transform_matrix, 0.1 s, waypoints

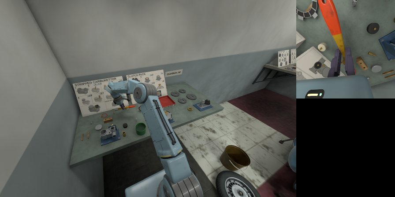R 664 109 915, -11 -22 -97, -91 42 0, 11. Camera 20 151 1467, 74 -31 -60, -38 -92 0
matrix: -0.402 -0.910 -0.107 0.664 -0.881 0.416 -0.225 0.109 0.249 0.004 -0.969 0.915; gripper: 0.011

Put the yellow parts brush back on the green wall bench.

matrix: 0.033 -0.999 0.002 0.695 -0.999 -0.033 -0.023 0.088 0.023 -0.002 -1.000 0.866; gripper: 0.000
